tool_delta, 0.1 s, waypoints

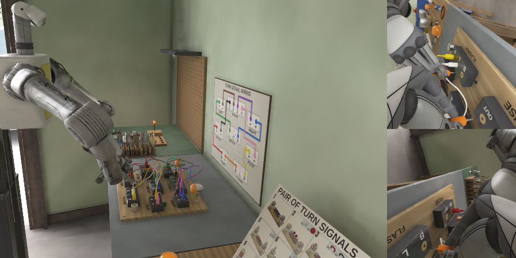R -258 588 1246, 58 74 34, -51 0 86, 0, tips 17 39 134, 17 61 135, 7 49 68, -11 46 60. L -283 588 1353, 62 74 26, -39 0 92, 1, tips 16 -38 134, 17 -61 136, 7 -49 67, -11 -47 60. Base. Camera 680, 1 27 96, 100 -3 0

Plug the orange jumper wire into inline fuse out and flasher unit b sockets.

R503500504499500499501t502519493i504480492m500500500r500499501 L504500502500500500499t505490497i502510497r500500500
